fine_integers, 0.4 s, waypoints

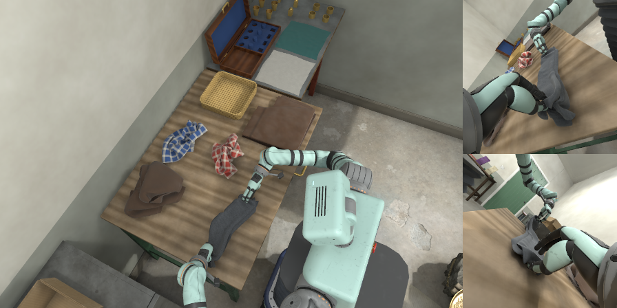R 425 -121 822, 10 57 -81, 15 80 58, 25, tips 13 21 104, 17 59 106, 4 58 106. L 449 169 882, 2 -9 -100, -25 96 -9, 0, tips 10 -31 105, 18 -41 105, 2 -41 105. Base. Camera 185 371 2148, 26 -43 -86, -89 -45 -5
42504,-12070,82227,2640,29292,9443,2452,1294,2111,10444,1746,5858,10557,379,5789,10575,44922,16904,88179,-3907,31026,-1386,0,998,-3147,10504,1798,-4141,10525,151,-4114,10499,0,0,0

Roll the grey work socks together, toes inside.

42537,-12218,81789,2636,29303,9434,988,1314,2704,10421,1745,4882,10462,381,4797,10478,44953,16904,88196,-3905,31025,-1378,0,1765,-6665,8539,1482,-1821,9183,442,-3220,9894,-7,-12,0
